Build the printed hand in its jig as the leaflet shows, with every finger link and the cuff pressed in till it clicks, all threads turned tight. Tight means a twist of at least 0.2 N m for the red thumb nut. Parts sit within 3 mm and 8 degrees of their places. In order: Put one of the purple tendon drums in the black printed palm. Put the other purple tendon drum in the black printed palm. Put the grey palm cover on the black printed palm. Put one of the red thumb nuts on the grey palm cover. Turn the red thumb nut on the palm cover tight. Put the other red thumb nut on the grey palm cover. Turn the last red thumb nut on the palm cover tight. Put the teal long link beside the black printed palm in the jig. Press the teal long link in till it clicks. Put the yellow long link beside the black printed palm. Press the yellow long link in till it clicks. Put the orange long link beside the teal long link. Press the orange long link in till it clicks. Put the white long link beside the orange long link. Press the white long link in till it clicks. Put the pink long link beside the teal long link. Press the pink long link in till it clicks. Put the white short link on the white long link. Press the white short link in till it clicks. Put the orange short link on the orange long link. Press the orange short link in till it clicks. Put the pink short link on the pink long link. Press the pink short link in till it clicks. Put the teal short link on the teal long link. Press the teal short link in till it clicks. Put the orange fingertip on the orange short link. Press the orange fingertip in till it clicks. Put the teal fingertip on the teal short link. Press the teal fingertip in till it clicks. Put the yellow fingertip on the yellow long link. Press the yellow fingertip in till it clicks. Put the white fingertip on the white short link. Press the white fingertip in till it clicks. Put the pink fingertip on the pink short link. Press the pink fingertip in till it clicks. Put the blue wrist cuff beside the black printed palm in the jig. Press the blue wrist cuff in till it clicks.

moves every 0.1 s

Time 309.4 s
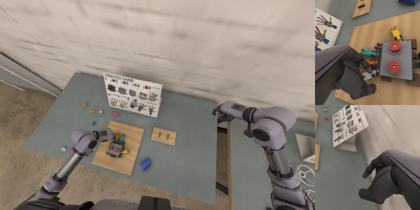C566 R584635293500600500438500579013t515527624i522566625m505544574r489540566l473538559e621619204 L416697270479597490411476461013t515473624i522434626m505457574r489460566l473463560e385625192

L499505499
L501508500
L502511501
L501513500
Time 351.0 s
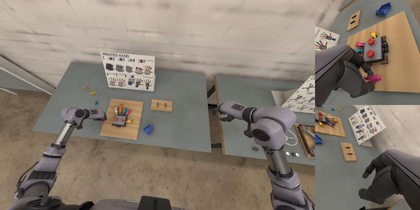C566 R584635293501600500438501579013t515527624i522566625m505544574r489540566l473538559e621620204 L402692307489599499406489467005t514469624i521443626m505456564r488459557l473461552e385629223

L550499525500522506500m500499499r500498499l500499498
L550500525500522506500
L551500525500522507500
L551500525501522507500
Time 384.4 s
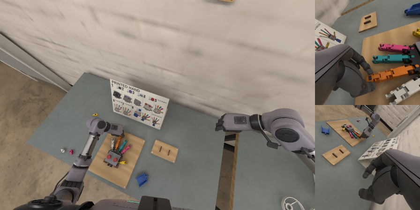C566 R584635276500600500402500521013t515527624i522566625m505544574r489540566l473538559e637588198 L432702277497598482400497500008t514469625i522438626m505455562r488458556l472460551e404642210

Lt500505500i500495500m500501503r500501503l500501502
Lt501504500m500502507r500501505l500501504
Lt501502500i500498500m500501508r500501505l500501505
L500499500m500501507r500501506l500501505
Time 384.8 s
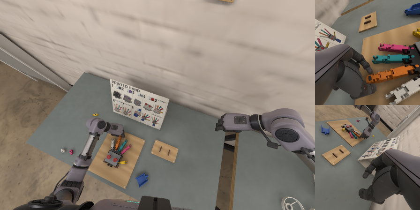C566 R584635276500600500402500521013t515527624i522566625m505544574r489540566l473538559e637588198 L432702276497598482400497500014t515474625i522434626m505457568r488459560l473461555e404642210

L500495500501500500500m500500505r500501505l500501504
L499490499502501502500m500500504r500501504l500501503
L495489495506503509500
L492490493511504516500l500500501
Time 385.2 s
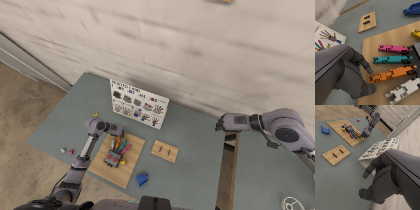C566 R584635276500600500402500521013t515527624i522566625m505544574r489540566l473538559e637588198 L431699276491599486400492502014t515474625i522434626m505457574r489460565l473462559e403642207

L492493491512504517500
L493496493510504513500
L495500497506503507500
L498504500502501503500
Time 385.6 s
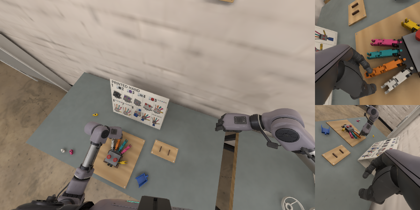C566 R584635276500600500402500521013t515527624i522566625m505544574r489540566l473538559e637588198 L428697274473596501404473504014t515474625i522434626m505457574r489460566l473462559e408643199

L500508500
L503510500
L502512499i500497501
L501514499
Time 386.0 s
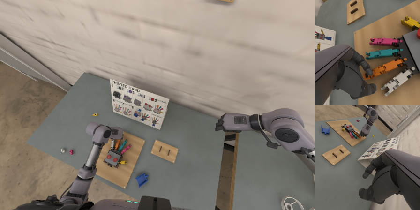C566 R584635276500600500402500521013t515527624i522566625m505544574r489540566l473538559e637588198 L429700274473596501404473504010t515474625i522442623m505457574r489460566l473462559e411644198

L499514499i501490503
L497513499i501486505
L495512500i502481507
L495511500i502478507
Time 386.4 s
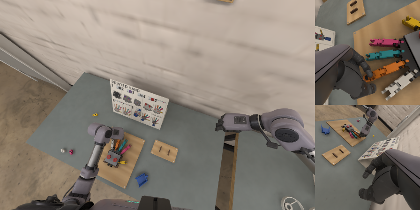C566 R584635276500600500402500521013t515527624i522566625m505544574r489540566l473538559e637588198 L430701274474596501404474504007t515474625i521447620m505457574r489460566l473462559e413645198

Li502475508
Li502472508
L494509500i503469508
L492499500i503468507
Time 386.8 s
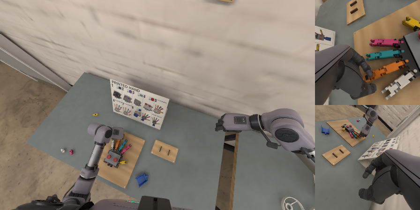C566 R584635276500600500402500521013t515527624i522566625m505544574r489540566l473538559e637588198 L430700274473596501404473504008t515473625i521445622m505457574r489460566l473462559e413645198

L491489501i503467506
L491488502i503470503
L489490504500501498500t500498500i502484500
L478489509500503496500t500502500i499508499
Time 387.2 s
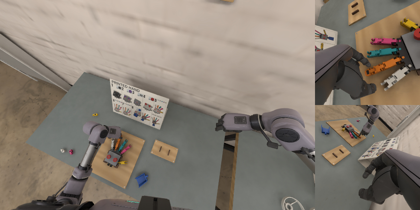C566 R584634276500600500402500521013t515527624i522566625m505544574r489540566l473538559e637588198 L426695275474596501404474505024t515473625i524412628m505457574r489460566l473462559e404641200

L467489514500504495500t500503500i499517498
L459493517500504493500i499516498
L454498519499504492500i499509498
L451501520499504492500
